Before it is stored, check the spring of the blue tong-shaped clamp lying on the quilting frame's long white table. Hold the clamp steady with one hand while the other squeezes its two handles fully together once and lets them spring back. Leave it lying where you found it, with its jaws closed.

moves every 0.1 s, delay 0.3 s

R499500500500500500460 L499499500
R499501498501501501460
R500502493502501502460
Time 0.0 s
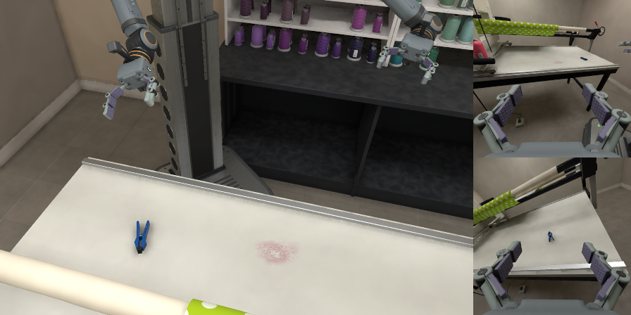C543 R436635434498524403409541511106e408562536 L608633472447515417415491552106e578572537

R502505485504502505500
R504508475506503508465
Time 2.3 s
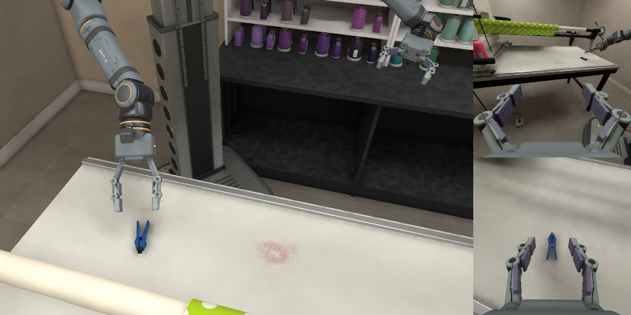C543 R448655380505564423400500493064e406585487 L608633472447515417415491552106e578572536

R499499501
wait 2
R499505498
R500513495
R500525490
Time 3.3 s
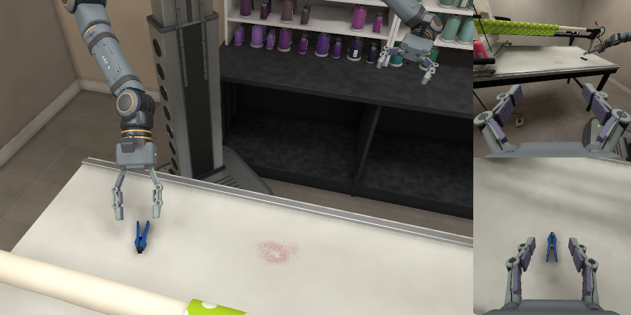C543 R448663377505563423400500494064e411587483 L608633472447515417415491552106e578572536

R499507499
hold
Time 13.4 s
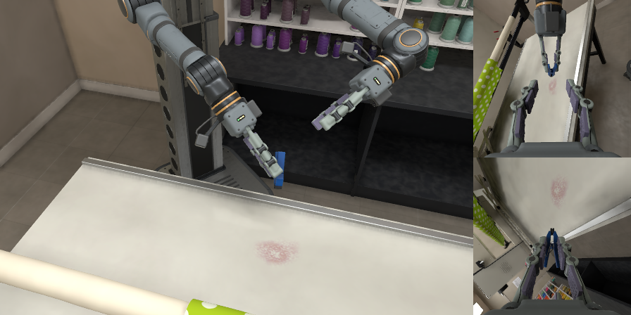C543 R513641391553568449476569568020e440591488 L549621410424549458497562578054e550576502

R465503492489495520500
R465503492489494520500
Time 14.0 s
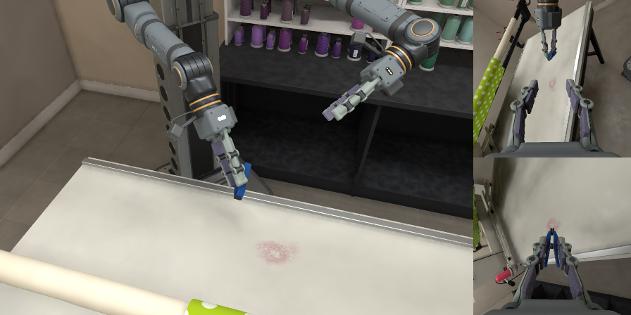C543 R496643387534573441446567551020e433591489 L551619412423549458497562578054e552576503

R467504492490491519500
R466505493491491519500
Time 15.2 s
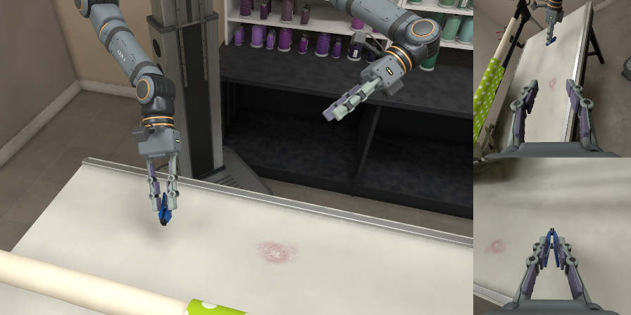C543 R459654377507565424401515503020e415588486 L551619412423549458497562578054e552576503

R480536496498495507500
R490529499499498503500
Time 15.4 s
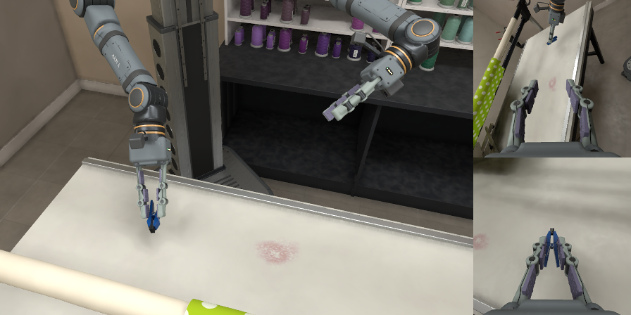C543 R454659376506564423400506498021e413588484 L551619412423549458497562578054e552576503

R497519501
R499510502
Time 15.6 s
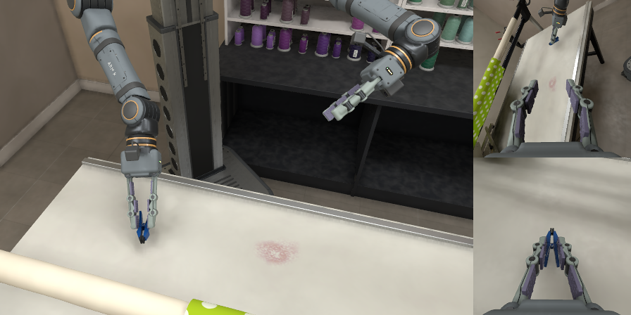C543 R449666375505563422400501494021e414588481 L551619411423549458497562578054e552576503

hold
hold
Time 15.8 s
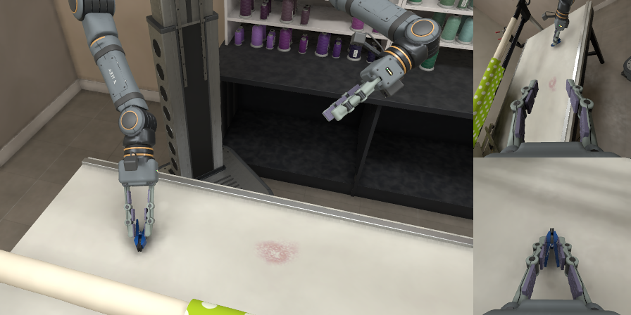C543 R448670375505562422400500493021e416588480 L551620411423549458497562578054e552576503

hold
hold
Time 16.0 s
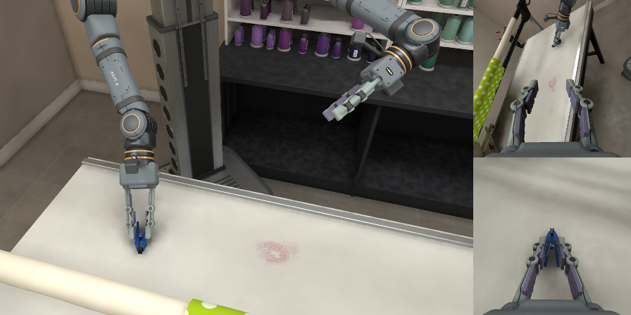C543 R448671375505562422400500493021e416589479 L551619412423549458497562578054e552576503

hold
R500501502501501500540
R500501502501501500540
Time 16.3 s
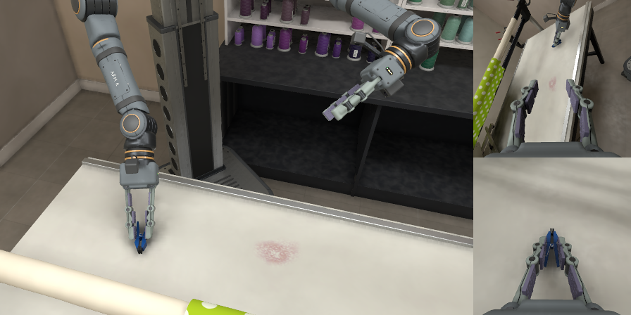C543 R448671375505562422400499493020e416589479 L551619412423549458497562578054e552576503

R500501502500501500540
R500499501500500499536
hold
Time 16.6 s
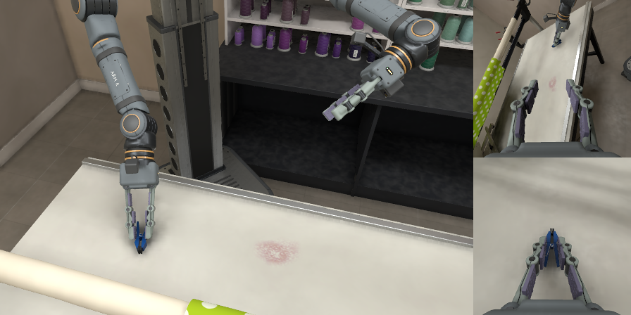C543 R448671375504563422400499494028e417589480 L551619412423549458497562578054e552576503

hold
hold
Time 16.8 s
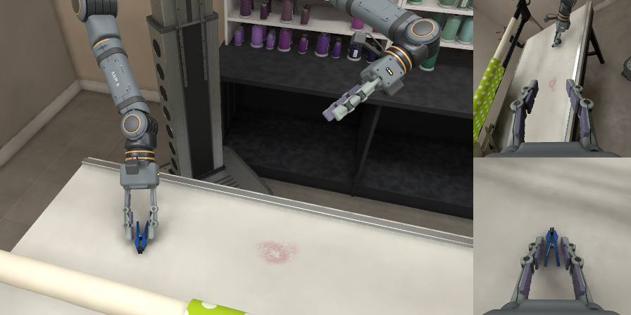C543 R448671375504563422400499494046e417589480 L551620411423549458497562578054e552576503

hold
R500498501
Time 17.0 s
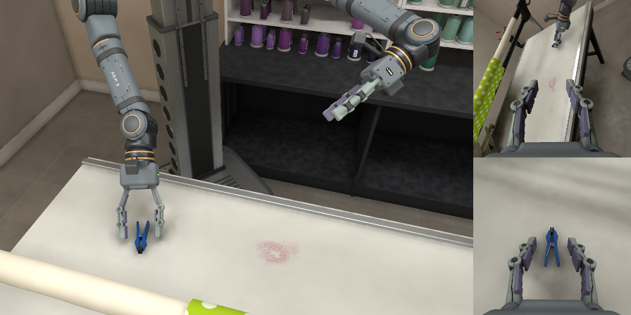C543 R448671375505563422400500494064e417589480 L551619412423549458497562578054e552576503

R500493502
R499485505
R499472511
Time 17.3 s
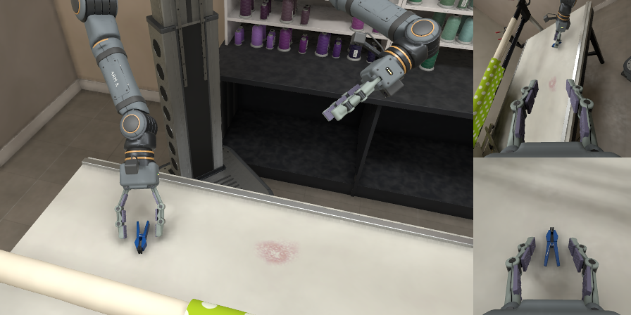C543 R448671375505563422400500494064e417589480 L551619412423549458497562578054e552576503

R498461517
R498454523
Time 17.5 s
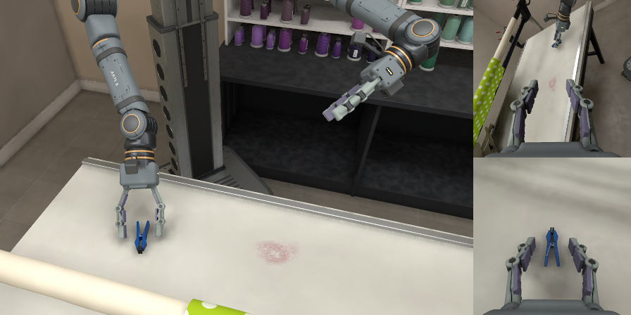C543 R448670375505563422400500494064e415588481 L551620411423549458497562578054e552576503

R499454525
R499463522
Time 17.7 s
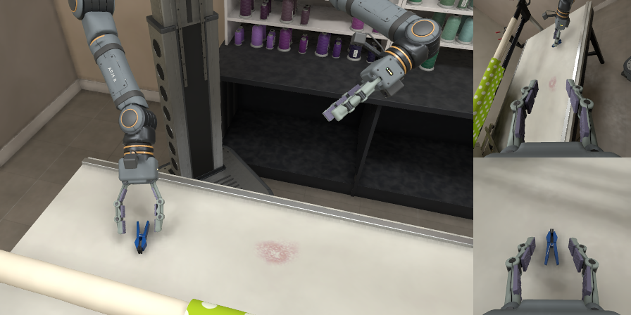C543 R448665377505563422400500494064e411587485 L551620411423549458497562578054e552576503

R500475516
R500487508
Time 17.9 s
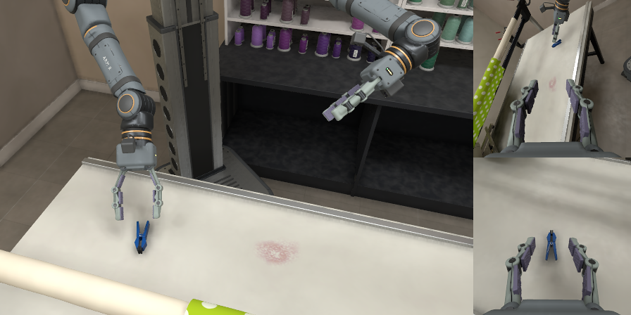C543 R448654383505563423400500494064e405584489 L551619412423549458497562578054e552576503

hold
hold
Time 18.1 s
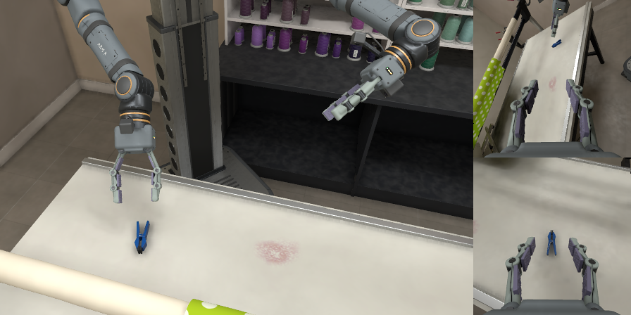C543 R448650386505563423400500494064e402582492 L551619412423549458497562578054e552576503

hold
hold
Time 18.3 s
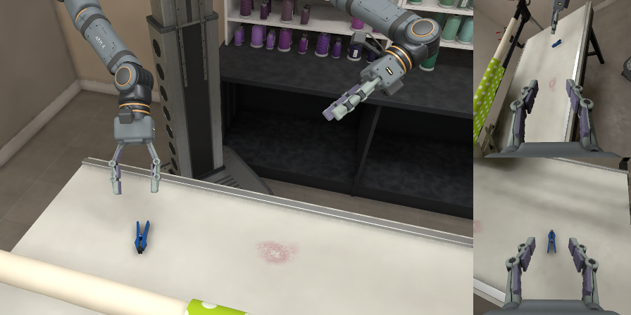C543 R448648387505563422400500494064e401582492 L551619412423549458497562578054e552576503

hold
hold
